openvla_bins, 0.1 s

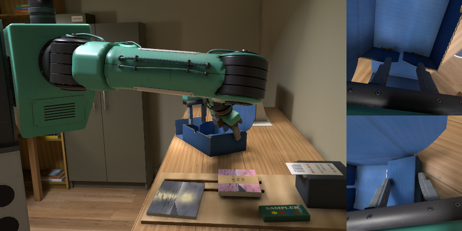R 211 61 1184, 35 65 67, 55 44 -71, 54. L 100 22 1363, 4 98 22, -91 12 -39, 49. Base. Camera 392, -3 -98 -21

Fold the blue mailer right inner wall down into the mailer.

130 133 130 118 142 117 118 128 128 128 128 128 128 117 128 128 128
